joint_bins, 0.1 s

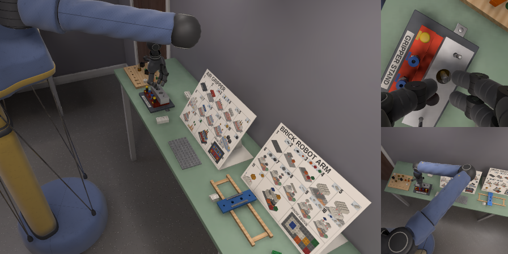R joints 83 48 -107 115 -64 -18 145, 666 -224 103, 12 9 -99, 98 13 14, 16, tips 0 -21 176, 15 18 178, -15 17 178. Torso joints 911. Base. Camera -207 -1364 1004, 54 54 -65, 73 -69 4

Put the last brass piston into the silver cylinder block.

131 121 127 126 126 131 134 27 128 128 128 128 128 128 128 128 128 129 128 128 128
